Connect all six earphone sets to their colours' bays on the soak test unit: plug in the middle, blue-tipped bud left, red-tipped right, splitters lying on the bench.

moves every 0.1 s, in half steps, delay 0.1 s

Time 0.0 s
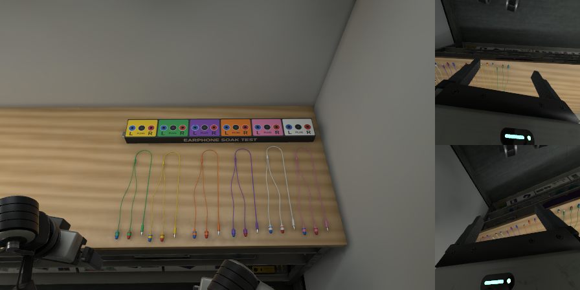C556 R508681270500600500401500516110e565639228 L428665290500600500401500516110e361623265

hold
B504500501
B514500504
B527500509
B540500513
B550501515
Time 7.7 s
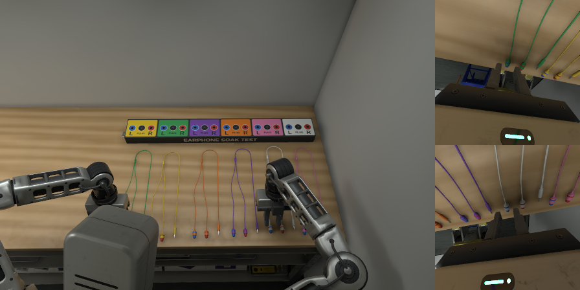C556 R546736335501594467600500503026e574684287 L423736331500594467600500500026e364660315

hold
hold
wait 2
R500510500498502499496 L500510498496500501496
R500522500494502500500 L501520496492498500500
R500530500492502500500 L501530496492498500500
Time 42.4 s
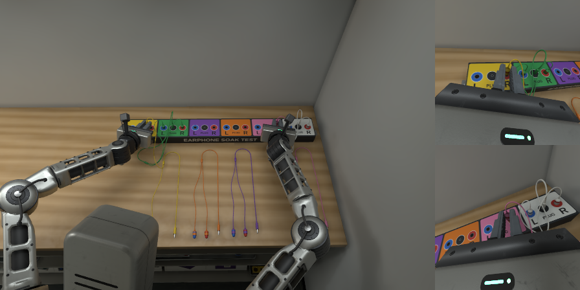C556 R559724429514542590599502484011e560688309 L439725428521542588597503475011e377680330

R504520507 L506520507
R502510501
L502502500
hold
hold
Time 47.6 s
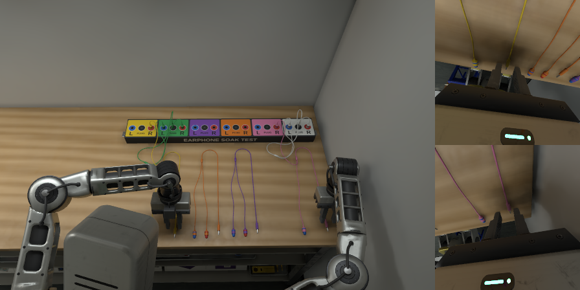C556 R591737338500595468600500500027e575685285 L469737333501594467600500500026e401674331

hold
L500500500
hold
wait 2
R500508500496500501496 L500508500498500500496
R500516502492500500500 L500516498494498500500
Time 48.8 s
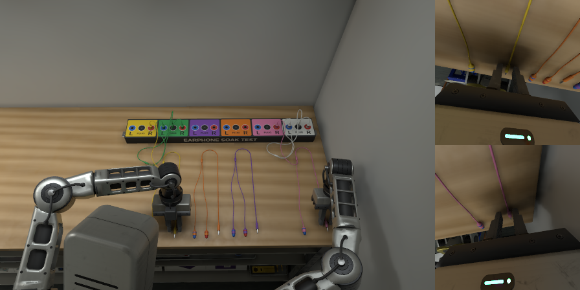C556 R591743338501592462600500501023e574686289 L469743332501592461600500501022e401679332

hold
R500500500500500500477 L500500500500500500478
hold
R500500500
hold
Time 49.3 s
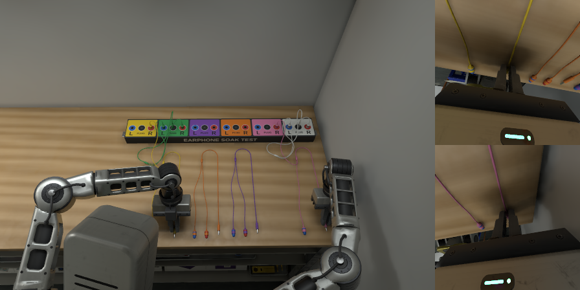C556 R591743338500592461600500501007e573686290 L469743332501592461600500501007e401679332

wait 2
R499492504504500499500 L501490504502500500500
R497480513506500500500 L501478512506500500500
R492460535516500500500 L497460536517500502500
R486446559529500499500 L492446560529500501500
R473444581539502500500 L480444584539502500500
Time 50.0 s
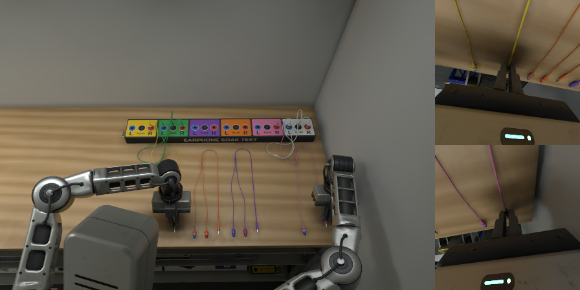C556 R590738342500594467600500501007e573685290 L469739336500594467600500501007e401676331

R459452597548504500500 L464454602548504500500e478450477
R448466604551504499500 L448468610551506499500
R442476605554506501500 L437476611553510499500
R438480606554506501500e500494498 L436480613553510499500
R438480606555506498500e499496502 L436480613555510498500
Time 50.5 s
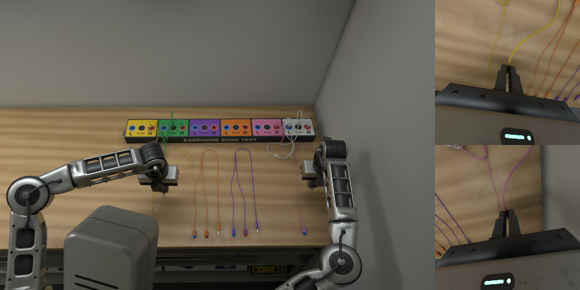C556 R579727368501599511600499497007e571681291 L458727364501599511600499496007e393665326

R436478607555506498500e496498507 L435478611555510496500
R436478607555506498500 L435476611552510495500
R434476606555506496500 L435476611552510493500
R433476604555506496500 L437476611554510493500
R439480602554506494500 L443480607554508493500
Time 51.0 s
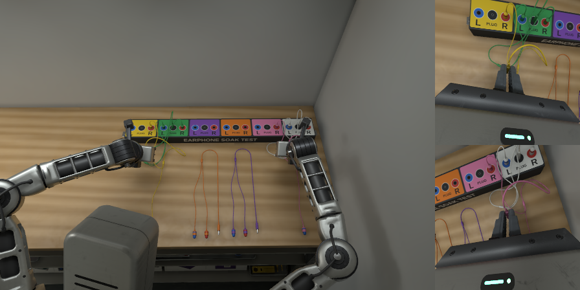C556 R562720397506582558600500491007e569680294 L440721395508582557599500486007e378664323

R449488600552506495500 L450488604549506492500
R464504594547502496500 L469504597545506491500e487542516
R482520585540500496500 L489520587539504492500
R496536565530500496500e473536542 L505534567532502494500
R502540547522500497500e481538530 L508540548521500495500
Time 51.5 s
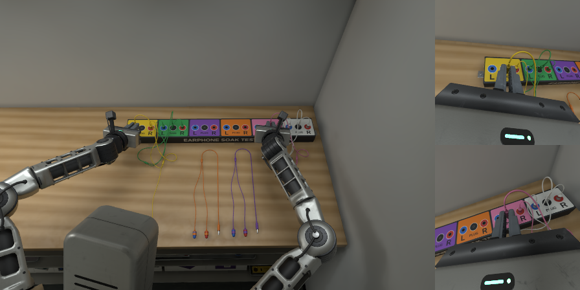C556 R551719424511548587599500487007e561685306 L430719422517548586598500480007e371674326

R504532524e490530517 L506530525512500497500
R504524507504500499500e498520507 L504520509
Re500508502
L500504500
R500502500
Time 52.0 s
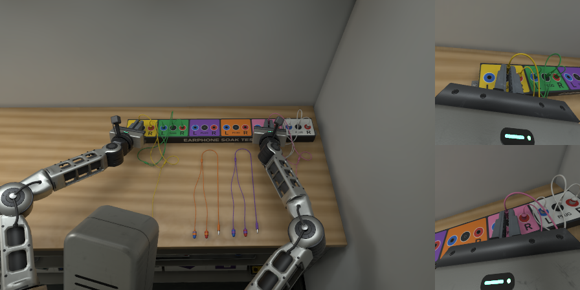C556 R551726430512539592599500487007e559691310 L431726429519539590598500480007e373683330

hold
hold
hold
hold
R498504500502500500500 L500504498501500498500
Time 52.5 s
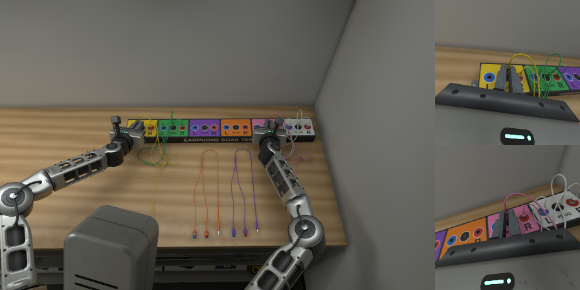C556 R551726430512539591599500487007e559691311 L431726429519539590598500480007e373683330

R498508500 L500508498
R500510500 L498512500502498500500
R502512500 L500512500
R502516500 L502516500
R500520500 L500522500
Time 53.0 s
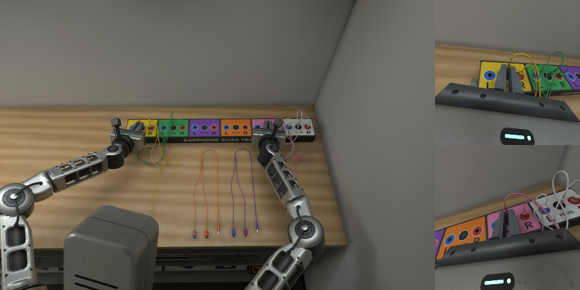C556 R551728430512538592599500487007e559693311 L431728429518537591598500481007e373686330

R500528500 L500528500
R500534500498500500500 L500532500
R500534500 L500536500
R499538502 L500540500
R499538502 L500536502
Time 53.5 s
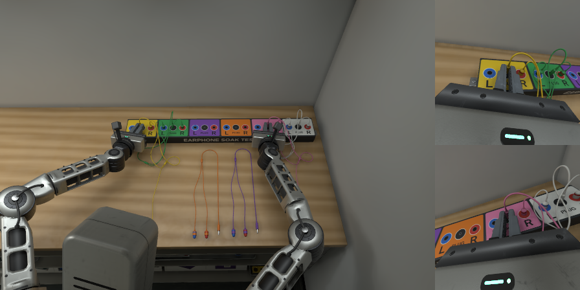C556 R551730430512535593599500487007e559696311 L431731429518535592598499481007e372689331

R500526500 L500530500
R500514500 L500518500e506488500
R500502500 L500506500
R498500500 L500502500
hold
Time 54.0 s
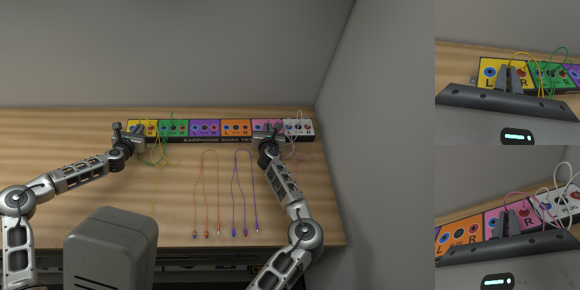C556 R551731430512537592599500487007e559696311 L431731429518536591598499481007e372688330

hold
hold
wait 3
R498500499500500500513 L500502500500500500513
hold
hold
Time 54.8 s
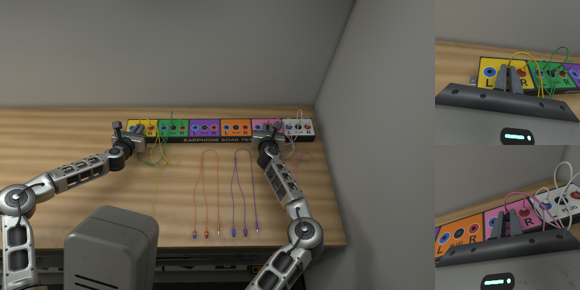C556 R550731430512537592599500487021e559695311 L431732429518537591598500481011e373688330

hold
R501498496 L499496496498500500500
R499496488496500501500 L497496488496500501500
R497488472490500502500e513470484 L495490470490500502500
R494480450482500502500e521452470 L491480449482500502500
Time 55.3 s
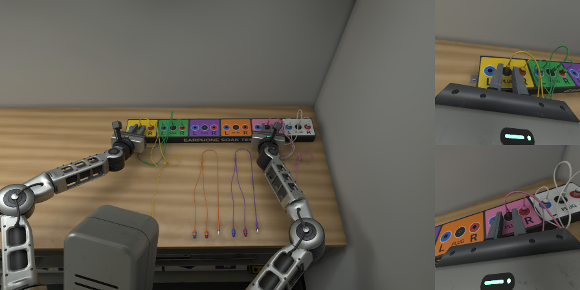C556 R550731429512539591599500487020e560695310 L431731428518539590598500481020e372687330

R493472425474500503500e530448455 L488470427474500504500
R492470405464500505500e532448447 L483470407465500507500
R496474396458498505506e529456443 L488474396457498509506e469444460
R504484394454496506500e526470448 L501482390454496507500e482458470
R517500395450496505500 L516498391451494508500e504462483
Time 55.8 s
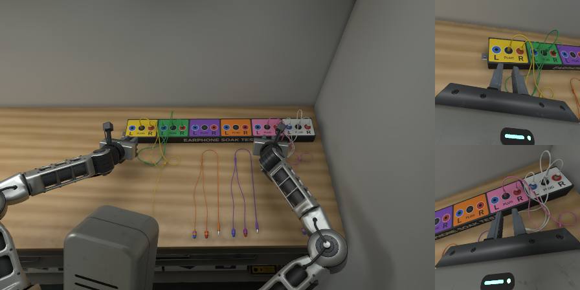C556 R549724408510562578599500487021e567682297 L427724406515562577598500481021e364671321

R530510398448494505500 L530508391449492509500e523468494
R538516398448492505500 L539518393448490507500e536476503
R540518399448490505500 L541520393448490507500
R542518398447492503500 L541516393448490505500
R542516397447492501500 L543516392447488503500
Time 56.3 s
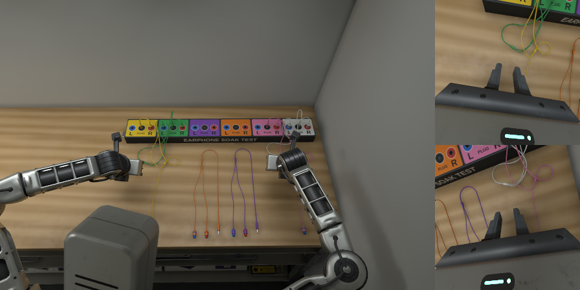C556 R556726379503591542600500494026e573680287 L434726377505591541599500489026e370663319

R542514397447492501500 L542516390449488503500
R544514398449492501500 L542514390449488503500
R542516398450492498500e504500493 L541514395449490501500
R539518403450494498500e504500491 L540516399451490500500
R532520415456496499500e504506493 L531522412458492498500
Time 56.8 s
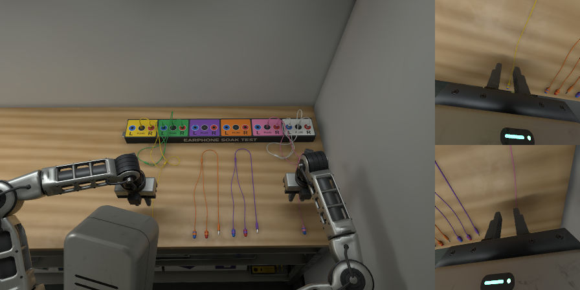C556 R567730351500600495600500502026e575681282 L445730347500600495600500500026e379665324

R522528431467498498500 L521528429467496498500
R510526452477500498500 L512528450477498498500
R505520470485500500500 L505520470485498500500
R502512485492500500500 L500512484492500500500
hold
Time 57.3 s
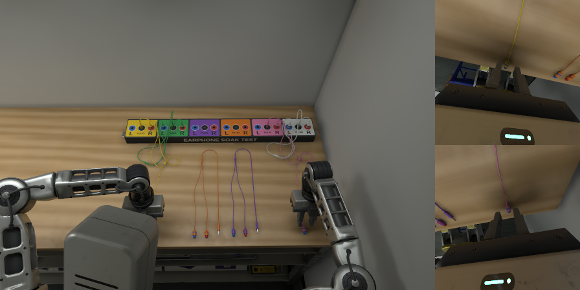C556 R572736334501595468600500504026e577684280 L450737330502595468600500504026e381670327

L500502500
R500500500
hold
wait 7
R502508500498502499496 L500508500496500499496
R502516501494502500500 L500516498494502500500
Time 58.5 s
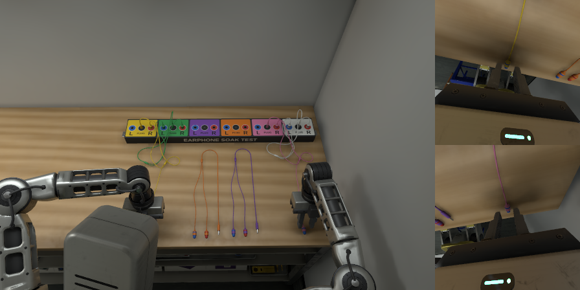C556 R572737334501594467600500504026e577684280 L450737329502594467600500504026e381671328

R503524503492504500500 L500522498492502500500
R500526502492504500500 L501524498494502500500
R500520500 L500520500496502499500e507506504
R500510500 L500510500e504500501
R500504500 L500504500
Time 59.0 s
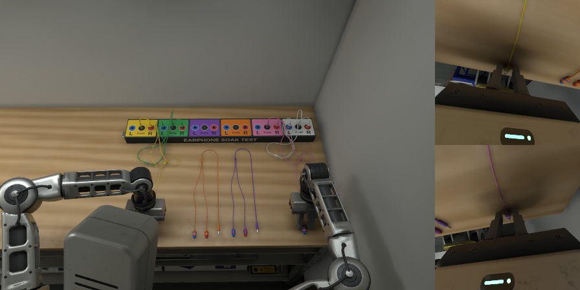C556 R573743334500592461600500501022e576685284 L450743329501592461600499502022e382675329

hold
hold
R500500500500500500478 L500500500500500500478
hold
hold
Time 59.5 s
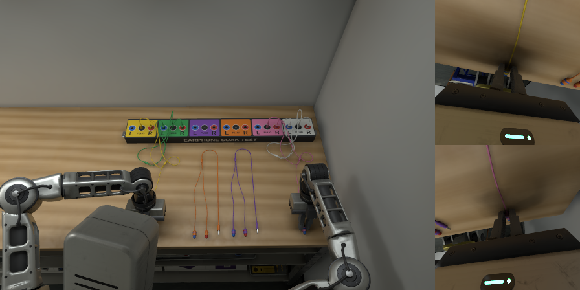C556 R573743334500592461600500501011e576685284 L450743329501592461600499502011e382675329

hold
hold
hold
R501492504502500500500 L499490504502500501500
R500480515506500500500 L499480513506500500500
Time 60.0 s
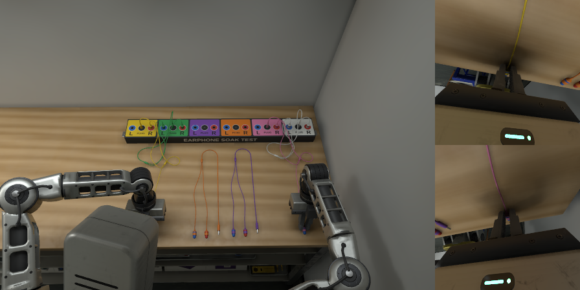C556 R573743334500592461600500501011e576685284 L450743329501592461600499502011e382675329

R499460535516500500500 L499460535516500500500
R494446559529502501500 L493446562529500501500
R484446584539502500500 L483446587540502502500
R472454602548502500500e487476514 L473454604548504500500
R460468609551502499500e487478514 L461468615551506499500
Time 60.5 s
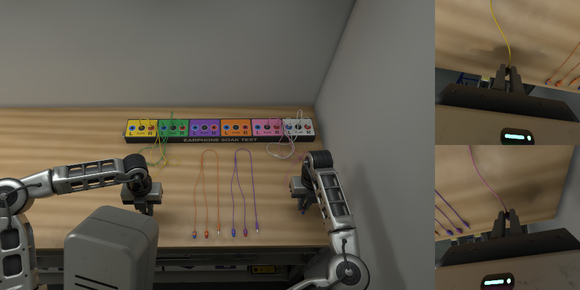C556 R571731350500599485600500500011e574682285 L448731345500599486600500501011e382667326

R452478611553504499500 L453480617554508501500
R449484614556506500500 L452484619554508501500
R449484614556504500500 L452482620555508498500
R449482614555504498500 L452482620555508496500e463500485
R448480612555504498500 L450482620555508496500e466504488
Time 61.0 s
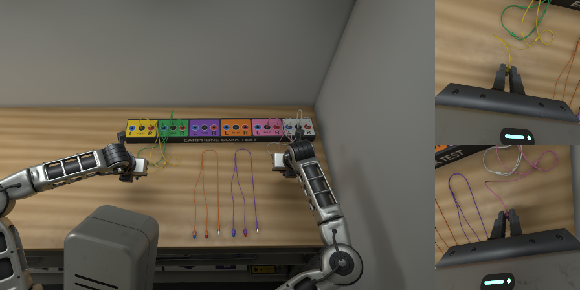C556 R558725381502594535600500496011e571679290 L435725377503594535600500494011e373664321

R448480612555504498500 L451478618555508496500e465512490
R448478612555504498500 L453480615554508494500e468520496
R453482609555504496500 L457484614552508493500
R461490605553504497500 L464488610552506493500
R473506598547504496500 L479506602548504492500
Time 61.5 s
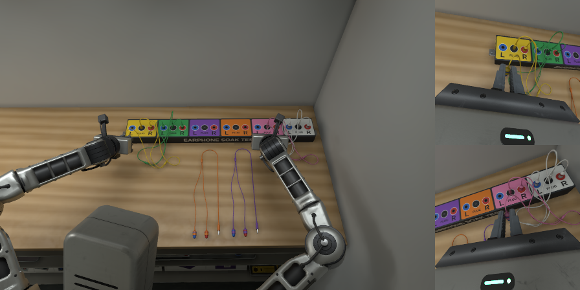C556 R545719412507565576600500492011e564679300 L423719410510565575599500486011e365668320

R485522586540502496500 L494524588540504494500
R494536566531500498500 L503536567530502496500
R501540545520498499500 L507540546522502497500
R502532524512498499500e491532515 L506532523512502497500
R502522508e496514507 L504522507
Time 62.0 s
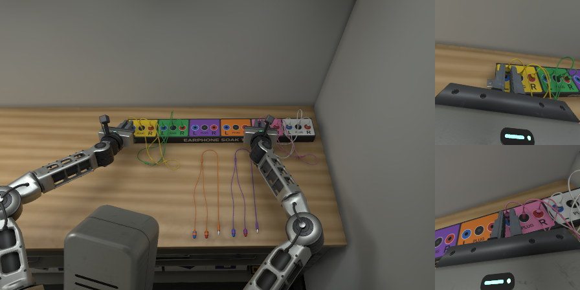C556 R542726430508540591600500491011e557689312 L421726429514540591599500484011e367683327

L502510501
R502504500500502500500
hold
R500502500500500500500
hold
hold
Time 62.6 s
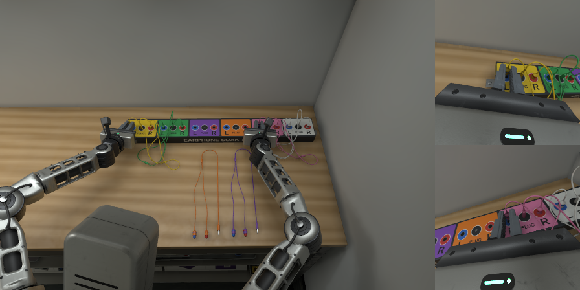C556 R542728431508539592600500491011e556691312 L422728429515539591599500484011e367686328

hold
R498502500502500500500 L502504500504500499500
R498506500506500499500 L504508499506500499500
R498510500 L502510500
R500514500 L500512500e502502501
R500518500 L500518500500500500500
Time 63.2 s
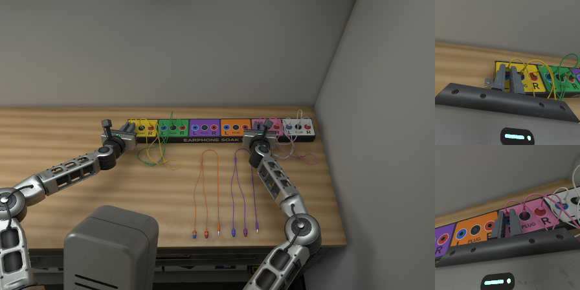C556 R542729431509537593600500491011e557693312 L422729429515537592599500484011e367689328

R500524500 L502526500
R500530500 L502530500
R500532500 L502534500
R500532500 L502532500
R500522500 L502522500
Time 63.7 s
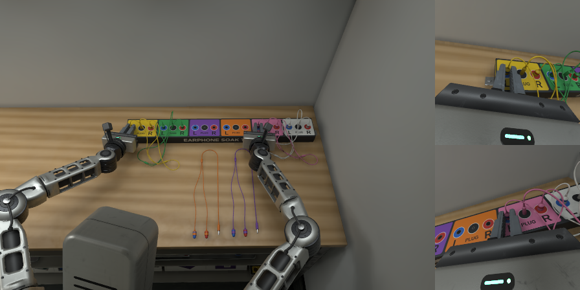C556 R542731431509535593600500491011e557696312 L422732429515534593599500484011e367691329

R500512500 L502512500
R500500500 L502502500
R500498500 L502500500
hold
hold
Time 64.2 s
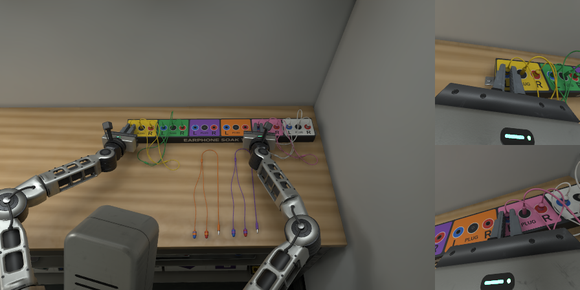C556 R542731431509537593600500491011e557695312 L422732429515536592599500484011e367690328

hold
hold
R500496500
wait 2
R500496500500500502510 L501500498500500500510
L501500498500500500509
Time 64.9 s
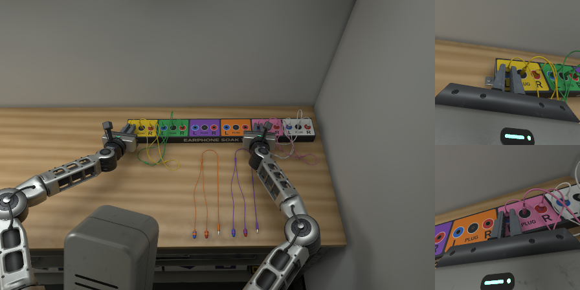C556 R542731431509537592600500491011e557695312 L422732429515537592599500484011e367690328

L498498500
hold
R499500494
R498498486498500499500 L499498496498500500500
R499490471490500501500e513470484 L498498492
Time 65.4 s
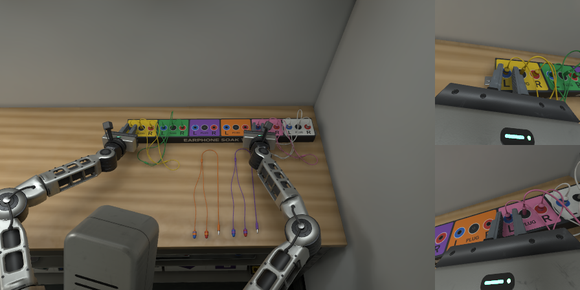C556 R542731430508537593600500491021e558694312 L422732429515537592599500484020e367690328

R497482449482500501500e520450472 L497496486496500501500
R493474425474500503500e528444458 L495492481494500501500
R492470405464500503500e530440447 L497488474492500502500
R490474395457500503505e526446448 L496486466492500500540e486468485
R485484392453498504500 L494480458490500501500
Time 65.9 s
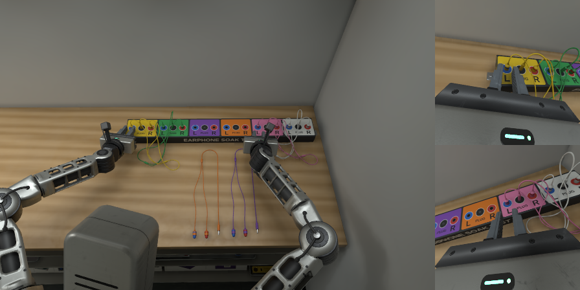C556 R541725414508554584600500490021e564682303 L421730425514541590599500484020e365686327

R481498391450496505500 L493476454488500501500
R477510394447494503500 L494472452488500503500
R475518395447492503500 L492470451488500503500
R475520395447492503500e499484490 L491468449488500501500
R477518394447494501500 L493468446488500501500e481462468
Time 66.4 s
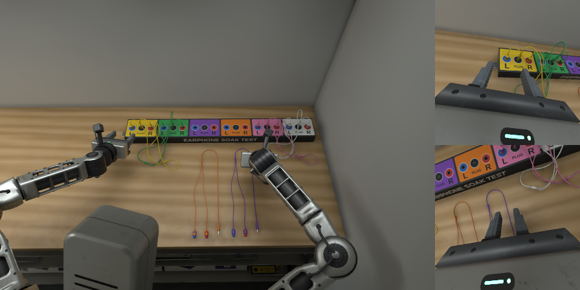C556 R535725385503586551600500495026e568676293 L419723412514550586599500484060e358676320

R477516394446494499500 L493468446488500503500
R477516394446494499500 L493466448488500503500
R477514394446494499500 L493466448488500501500
R480514398448494499500 L493470448488500501500
R482516404451494500500e494496508 L492472452488500501500e486476470
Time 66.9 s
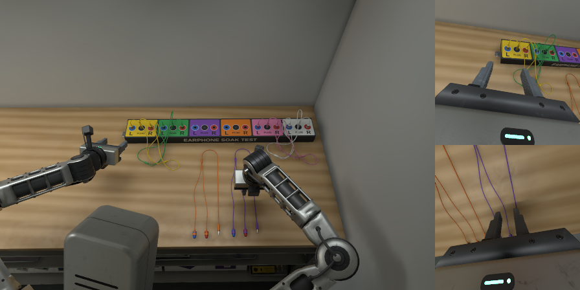C556 R529729356500600505600500500026e567673292 L417713397513559580599500484060e353668311

R487520415456496499500 L494474460490500502500
R492526430467498498500 L496480468492500502500
R498528451477500500500 L497486478
R500522469485500500500 L497490486496500501500
R500512484492500500500 L500496492
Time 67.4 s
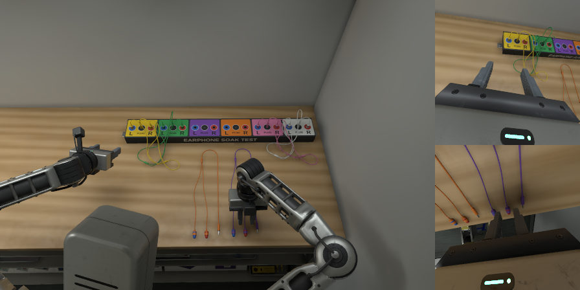C556 R526735335501595470600500504026e567675293 L415707387512565575599500484060e349664305

hold
R500502500 L500500500
hold
hold
hold
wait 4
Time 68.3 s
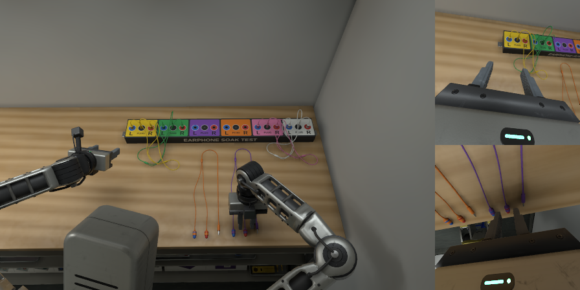C556 R525737333501594467600500504026e568675293 L415706386512566574599500484060e349663304

R500502500
hold
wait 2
R500508500496502499496
R500516500494502500500
R500524500492502500500
